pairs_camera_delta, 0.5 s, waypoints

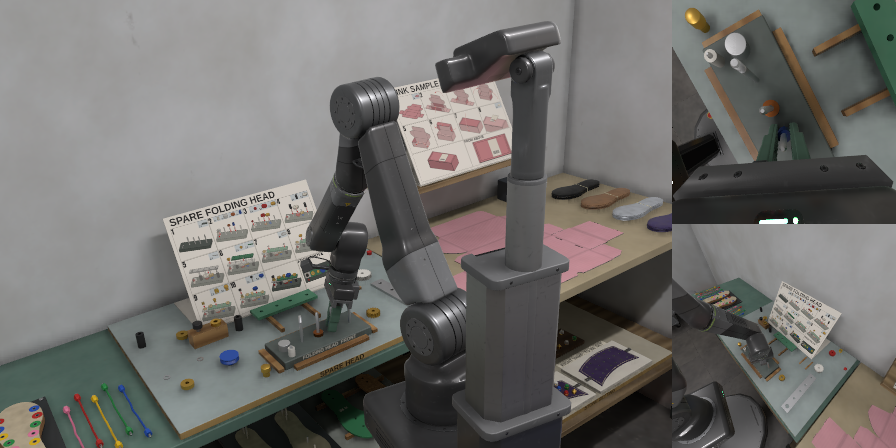R -11 239 1596, -19 92 34, -18 -38 91, 16. Base. Camera 1699, -7 -92 -39

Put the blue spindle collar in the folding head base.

position x=+0 y=-2 z=-1 rotation rx=+0.2 ry=+0.1 rz=+0.1 grip=+15 | base forward=+0 left=+0 turn_left=+0.0
